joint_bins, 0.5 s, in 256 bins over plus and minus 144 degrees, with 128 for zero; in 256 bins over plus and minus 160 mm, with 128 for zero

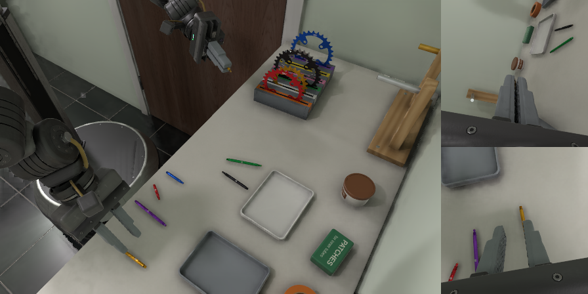R joints 94 96 -127 109 -37 -32 -50, 366 -656 54, 39 -30 -87, -61 -79 0, 24. L joints 39 -14 -55 62 -15 -11 125, 570 -301 139, 42 -89 -17, -22 8 -97, 3. Torso joints 761. Camera 527 -906 594, 3 63 -78, 100 -8 -3

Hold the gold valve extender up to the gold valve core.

121 127 131 126 133 129 127 55 129 128 127 128 128 128 160 0 128
